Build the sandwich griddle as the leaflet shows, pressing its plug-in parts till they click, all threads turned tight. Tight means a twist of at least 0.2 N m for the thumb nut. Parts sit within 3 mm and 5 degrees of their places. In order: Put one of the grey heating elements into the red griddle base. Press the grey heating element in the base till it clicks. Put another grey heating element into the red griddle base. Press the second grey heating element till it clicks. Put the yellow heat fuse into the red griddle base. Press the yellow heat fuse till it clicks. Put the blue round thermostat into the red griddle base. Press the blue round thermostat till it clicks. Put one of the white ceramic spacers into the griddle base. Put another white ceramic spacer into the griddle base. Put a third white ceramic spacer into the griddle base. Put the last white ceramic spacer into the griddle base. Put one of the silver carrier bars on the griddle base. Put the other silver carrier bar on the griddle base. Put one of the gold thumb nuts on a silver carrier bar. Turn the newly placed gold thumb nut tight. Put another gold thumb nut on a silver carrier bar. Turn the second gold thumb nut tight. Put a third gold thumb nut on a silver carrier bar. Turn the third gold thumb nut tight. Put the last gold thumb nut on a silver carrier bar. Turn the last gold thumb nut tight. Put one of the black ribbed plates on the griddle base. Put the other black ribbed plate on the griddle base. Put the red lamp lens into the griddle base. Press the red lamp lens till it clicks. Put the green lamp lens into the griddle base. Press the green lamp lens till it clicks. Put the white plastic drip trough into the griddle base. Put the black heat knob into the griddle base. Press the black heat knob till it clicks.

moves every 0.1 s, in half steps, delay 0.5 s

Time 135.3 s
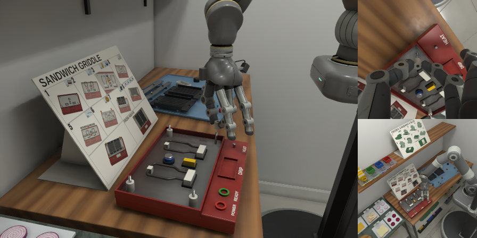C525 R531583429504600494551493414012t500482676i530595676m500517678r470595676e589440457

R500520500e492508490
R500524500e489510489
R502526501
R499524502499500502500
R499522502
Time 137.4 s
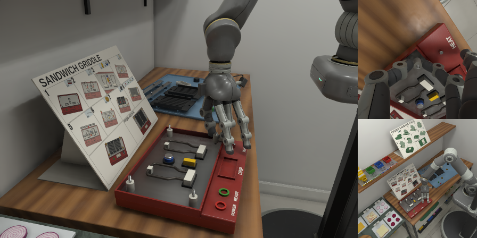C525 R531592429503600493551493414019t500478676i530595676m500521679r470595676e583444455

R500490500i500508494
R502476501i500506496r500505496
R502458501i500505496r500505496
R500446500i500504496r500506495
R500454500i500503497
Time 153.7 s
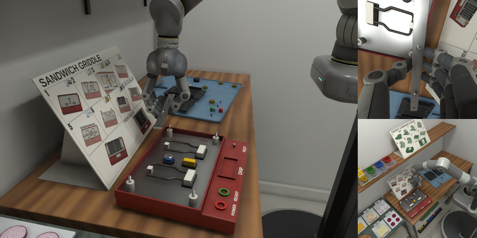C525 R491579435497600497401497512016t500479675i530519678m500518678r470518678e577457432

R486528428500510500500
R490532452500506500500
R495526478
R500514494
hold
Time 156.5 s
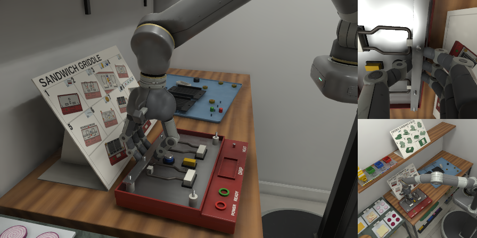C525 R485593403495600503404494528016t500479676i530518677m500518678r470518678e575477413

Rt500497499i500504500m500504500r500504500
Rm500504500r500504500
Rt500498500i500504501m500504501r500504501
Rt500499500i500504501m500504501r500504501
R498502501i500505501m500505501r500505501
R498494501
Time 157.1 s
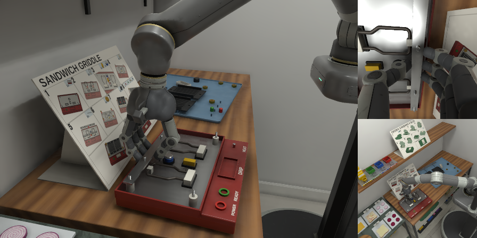C525 R485593403495600503404494528020t500476676i530519677m500519677r470518678e575477413

R498480501i500505501m500505501
R500460500i500501501m500501501r500503501
R502444501r500501500
R500452500m500499500
R500470500r500499500
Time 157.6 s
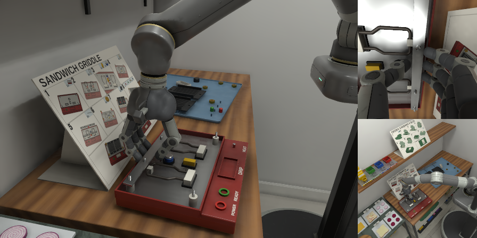C525 R485593402495600503404494528024t500474675i530522677m500522677r470521678e575477413

R499488502
hold
R500498500
hold
hold
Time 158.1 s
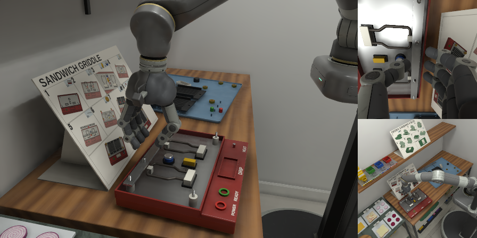C525 R485582402495600503404494528027t500474675i530524678m500524678r470525678e577472415

hold
R502500515t500501500i500499500m500499500r500498500
R504500532t500504499i500497499m500498499r500497499
R507498560500502500500t500501500i500499500m500499500r500499500
R510498586499502502500t500499501r500501500
R513498609499502502500e503464534
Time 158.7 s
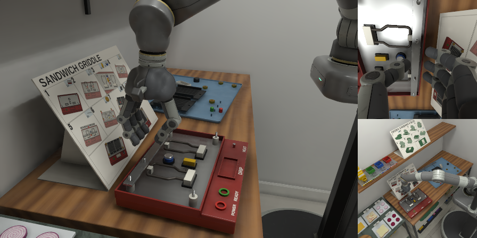C525 R485581403495600503404494528027t500474675i530524678m500524678r470524678e577471415

R515496622501502502500r500501500
R516498626501502502500
R514498628499504502500
R514498628
R516498626502502501500
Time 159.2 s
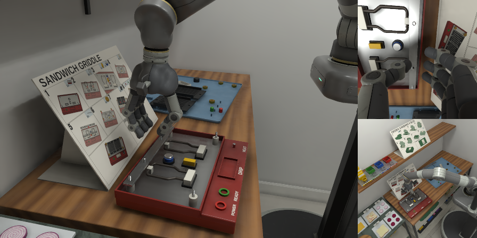C525 R487581418494600503404494529025t500475676i530523678m500523678r470523678e578464422

R517496624502502501500
R515496624501504502500e491486549
R514498628e489490551
R514498626501502502500e487492557
R514498626e488494561
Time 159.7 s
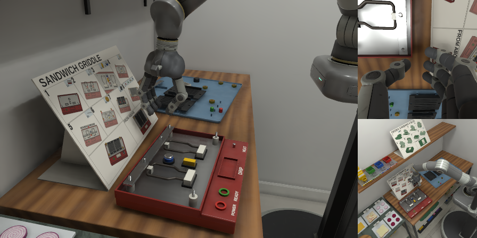C525 R491580456492600503405491531026t500474676i530523678m500523678r470523678e576456437

R510498625501504502500e486500562
R500498626e479510563
R486498624e470522565
R468502620499502502500e462536566
R451506615
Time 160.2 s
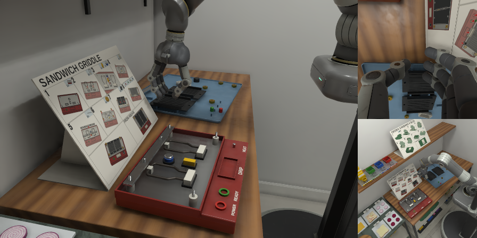C525 R495579491490599504406489533026t500474676i530523678m500523678r470523678e573453453

R434516607
R424524598
R423526587
R429520580
R439518567
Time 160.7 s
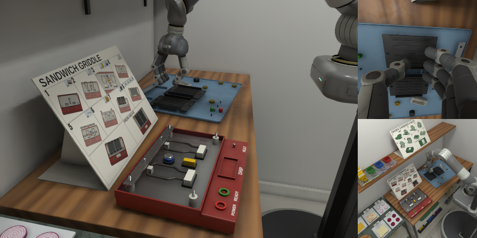C525 R490579522489599504407488535026t500474676i530523678m500523678r470523678e564461471

R451522553
R467526533
R481526516
R490518506
hold
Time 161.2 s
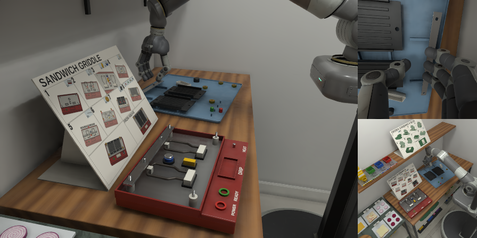C525 R471585547490599504407489535026t500474676i530523678m500523678r470523678e552485491

hold
hold
hold
hold
hold
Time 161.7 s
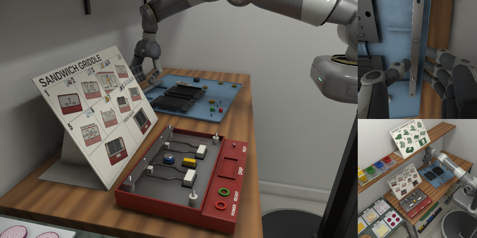C525 R465591554489599504407488535026t500474676i530523678m500523678r470523678e550495497

R501502498
hold
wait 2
R504498509501500498500
R507498519499502496500
R513500530498504493500
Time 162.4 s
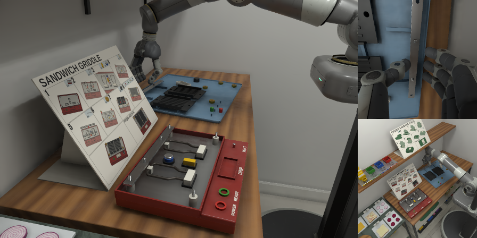C525 R465591553489599504407488535026t500474676i530523678m500523678r470523678e550495496

R516502540496504493500
R516500535496502493500
R510500523
R504500509
hold
hold
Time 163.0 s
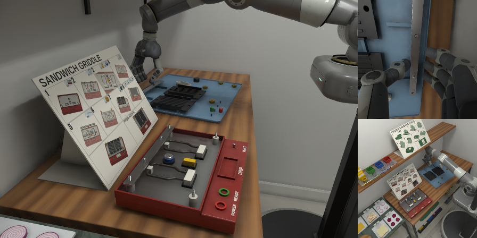C525 R467591558493600503408492537026t500474676i530523678m500523678r470523678e551500502

hold
R500512500
R502526501501502498500
R502538501
R500540500
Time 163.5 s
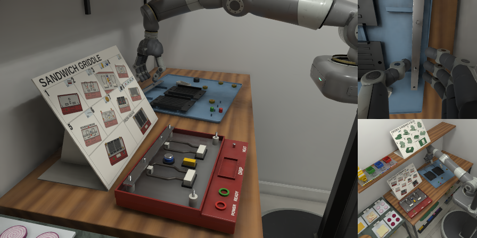C525 R469591562495600502408495538026t500474676i530523678m500523678r470523678e551503506

R500536500
R500528500
R500514500
hold
hold
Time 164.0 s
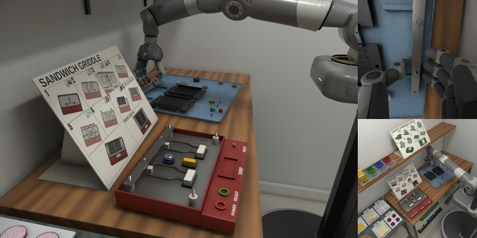C525 R469598563496600502408496539026t500474676i530523678m500523678r470523678e551508506

R500502500500500500500t500505500i500497501m500496501r500496500
Rt500506500i500496500m500496500r500495500
Rt500506500i500496500m500495500r500495500
Rt500500499i500499500m500494500r500495500
Rt500506498i500497499m500497499r500498499
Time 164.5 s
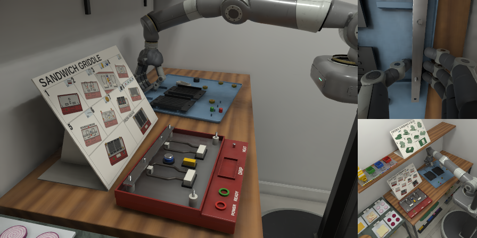C525 R469602562496600502408495539025t500474676i530522678m500522678r470523678e551509507

Rt500515494i500493497m500493497r500494497
Rt500524490i500489496m500490495r500490496
Rt500525489i500488496m500488495r500489496
Rr500488496
Rt500523490
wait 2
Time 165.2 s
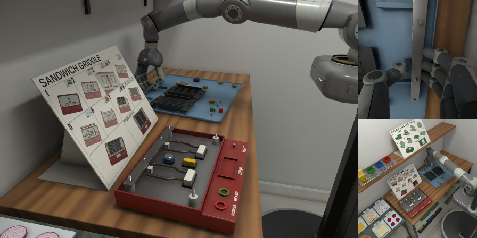C525 R469602562496600502408495539016t500479676i530519678m500519678r470519678e551509507

R500486500
R502470501
R511448497500496500500
R525430492500490500500
R543428485500480500500e511400457
R561440479501470498500
R578460473501450496500
R585474467501430496500
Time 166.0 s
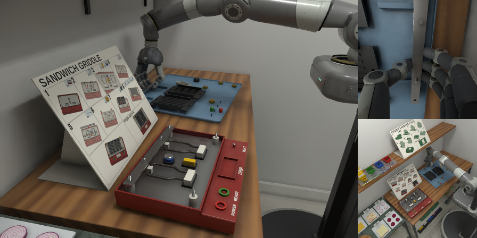C525 R469598563496600502408495538016t500479676i530519678m500519678r470518678e551504505

R587480455502416494500
R579480438502412494500
R556482420500422494500
R535484406500434494500
R521490398499446496500
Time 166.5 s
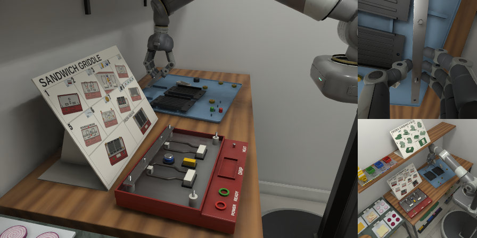C525 R487583556496600502400496499016t500479676i530519678m500519678r470518678e558475495

R513496396499452496500
R511498395499454496500
R511498397499454498500e519474460
R513498398499456498500
R513498398499456498500
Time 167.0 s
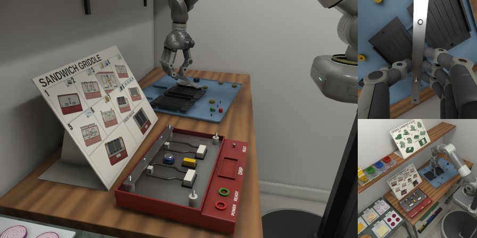C525 R501579537498600501421499439016t500479676i530519678m500519678r470518678e571455487

R513498398499456498500
R513498398499454498500
R513498396499454498500
R513498398499456498500
R513498398499456498500i500487495
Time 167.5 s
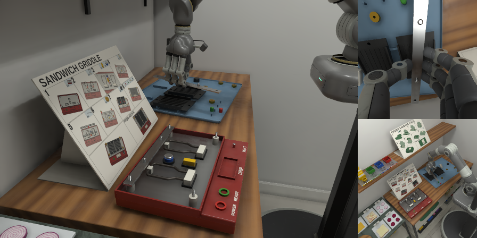C525 R505579508500600500454500411016t500479676i530519678m500519678r470518678e576448476

R513498398499456498500
R513498398496456499500e509496467
R513498396496454499500e506498469
R513498396499454498500
R512498400499456498500
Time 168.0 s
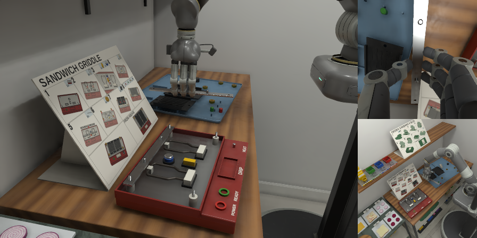C525 R508579480501600500496500400016t500479676i530519678m500519678r470518678e581444469

R512498400496456499500
R513498398496456499500
R515498396498454499500
R513500398498454499500
R513498398496456499500
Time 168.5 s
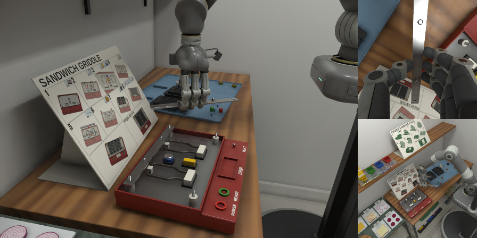C525 R512579451503600500539499408016t500479676i530519678m500519678r470518678e582443460

R513498398496456499500e493514463
R513498398498454499500
R513500398498456499500
R511512412498464499500
R509526426496472499500
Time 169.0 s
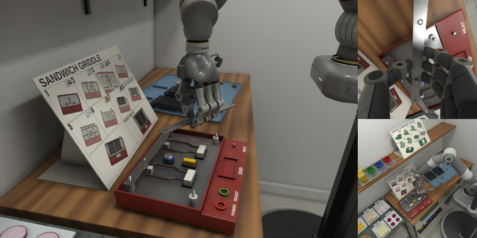C525 R515579423504600499574496433016t500479676i530519678m500519678r470518678e581446453

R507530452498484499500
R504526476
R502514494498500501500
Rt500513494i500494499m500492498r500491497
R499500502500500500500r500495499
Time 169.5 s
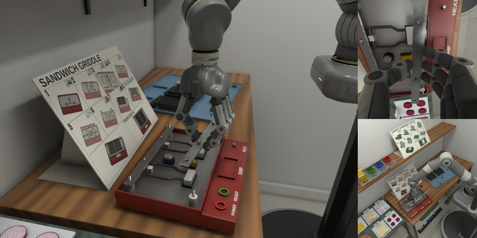C525 R519581396505600499594495467016t500479676i530519678m500519678r470518678e577452443

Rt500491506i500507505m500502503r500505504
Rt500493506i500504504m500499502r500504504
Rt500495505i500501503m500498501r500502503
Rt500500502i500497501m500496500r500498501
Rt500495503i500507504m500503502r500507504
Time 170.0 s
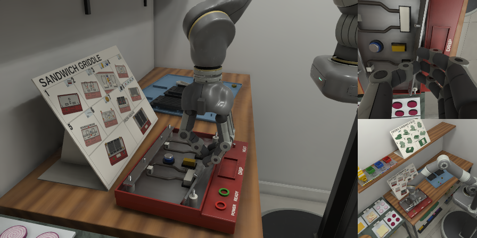C525 R519586391505600498596494471000t500495670i530506674m500513676r470506674e575455441

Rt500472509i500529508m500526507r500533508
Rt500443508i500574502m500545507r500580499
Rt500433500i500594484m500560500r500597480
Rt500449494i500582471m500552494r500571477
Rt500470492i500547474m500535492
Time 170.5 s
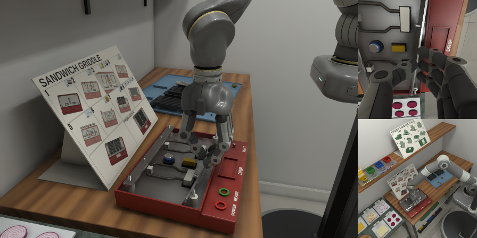C525 R519586391505600498596494471000t500489676i530508678m500511678r470509678e575455441

Rt500482494m500518495r500516489
Rt500489496i500507494r500511491
Rt500494497m500500499
R499500496t500507499m500489500
R497500489t500510499m500489500
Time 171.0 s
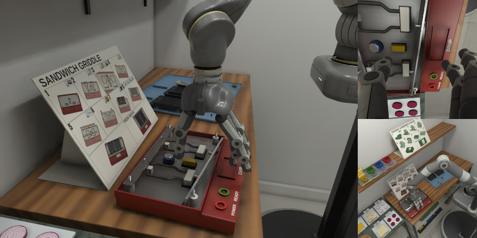C525 R519586391505600498596494471134t500421681i530612667m500579682r470611667e575455441

R494500484500502500500t500510499m500489500
R494500484t500508499m500490499
R494500484500502500500t500507499m500490499
R494502484499504502500t500507500m500489500
R494502484t500507500m500488500
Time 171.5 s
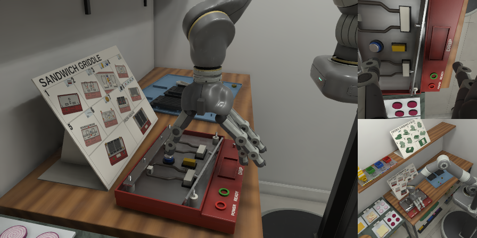C525 R519586390505600498596495471141t500416677i530624657m500580679r470624657e575455440

R494500484t500508500m500488500
R492498483502502501500t500508500m500488500
R494500484t500508499m500488500
R494500482499502502500t500509499m500488500
R494500484499502502500t500509500m500488500
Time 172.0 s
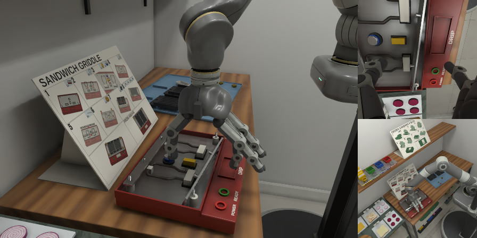C525 R517586386505600498595495469116t500426676i530624657m500566678r470624657e574457438

R492500483500502500500t500510500m500488500
R492500483500502500500t500510500m500488500
R494500484499502502500t500510500m500488500
R494500484499502502500t500511500m500488500
R494500484500502500500t500512500m500488500
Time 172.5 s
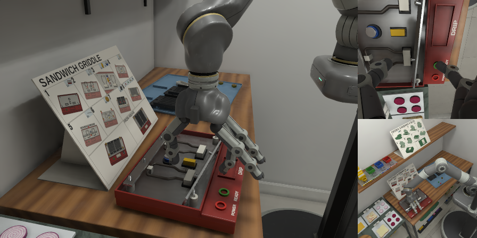C525 R515586381504600499594496467083t500439676i530624657m500545678r470624657e574460435

R493500481500502500500t500512500m500488500
R494500482500502500500t500512500m500494500
R494500484499502502500t500512500m500495500
R493500486501502502500t500512500m500496500
R493500486t500512500
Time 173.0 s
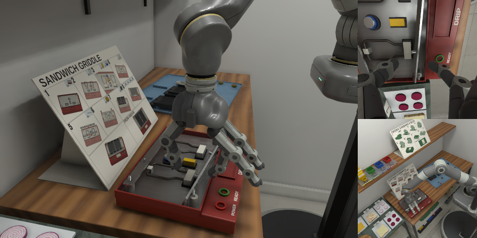C525 R513586376503600499594496465050t500454676i530624657m500527678r470624657e573463432

R497500489500502500500t500512500
Rt500501499m500497499
Rt500505498i500497503m500490496r500497503
Rt500505500i500501500m500501500r500501500
Rt500503500m500503501
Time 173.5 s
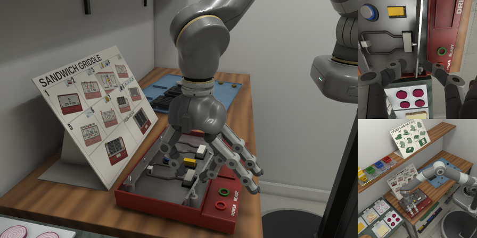C525 R512586372502600499593497464026t500469676i530624657m500518678r470624657e572465429

Rt500503501r500501499
Rt500502499i500499500m500495498r500499501
R502504501t500502500i500501499m500501500r500499500
R502512501t500504499i500500499m500493498r500498502
R502518499t500499501i500503497m500503502r500499501
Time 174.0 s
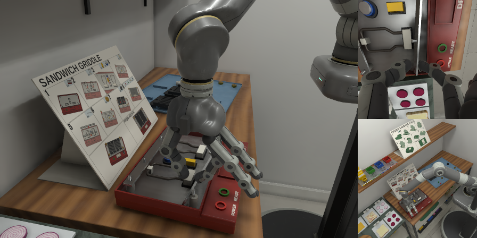C525 R511586371503600499593497463012t500478675i530624657m500514677r470624657e572466428

R502520499t500500501i500505496r500501499
R500518500i500505496
R499516502i500504496m500502500
R499514502
R498512499i500502498
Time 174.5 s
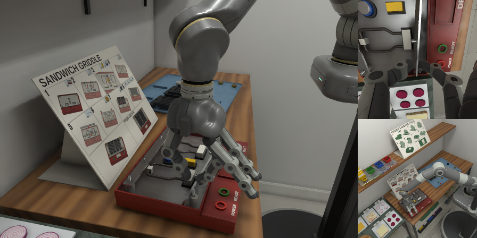C525 R512589371503600499593497463008t500481675i530620661m500512677r470624658e571467428

R498510499i500503497
R498510501i500505496
hold
Ri500502498
Rt500502500m500500501
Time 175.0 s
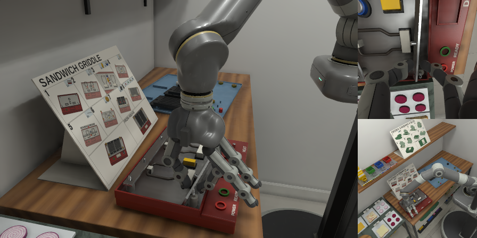C525 R512593371503600499593497463012t500481676i530622660m500516678r470624657e570469427

Rt500505500m500496501
Rt500505500
Rt500505500m500495500
R500500500t500500499m500494500
Rt500504498i500499501m500493497r500499501
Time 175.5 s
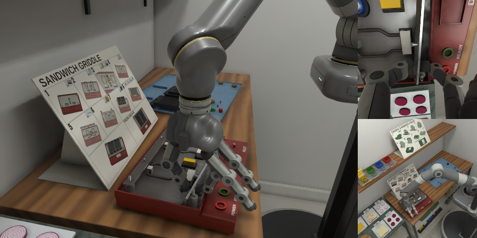C525 R511594371503600499593497463011t500481676i530625657m500515678r470625657e569470427

Rt500511495i500494505m500484492r500495505
Rt500517492i500493506m500477487r500493506
Rt500517492i500492506m500477487r500493506
Ri500492506r500492506
Ri500492506r500492506
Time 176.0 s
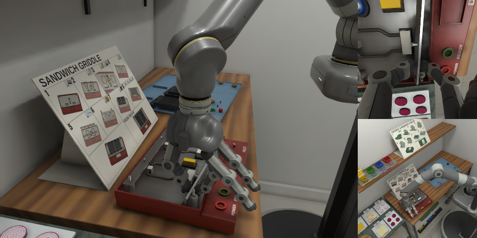C525 R511595371503600499593497463003t500484676i530625657m500511679r470625657e569470427

Ri500492505r500492506
Ri500492505r500492505
Ri500492505m500478489r500492505
Ri500492505
Ri500492504r500494503
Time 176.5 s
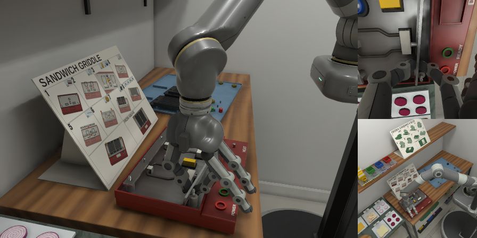C525 R511595371503600499593497463000t500486675i530614665m500508677r470615665e569470427

R499498502
Ri500496502r500496502
Ri500496502r500496502
hold
hold
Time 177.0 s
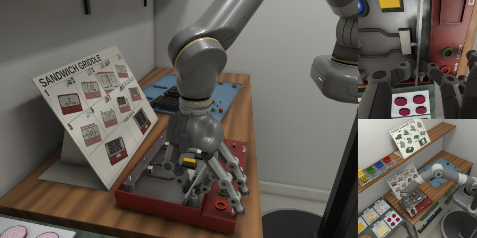C525 R511595371503600499593497463000t500486675i530600674m500508677r470603673e569470427

R499490502498500501500i500499500r500498501
R501482504493500504500
R502472507488500505500
R502470507489500503500
R491474510491504504500
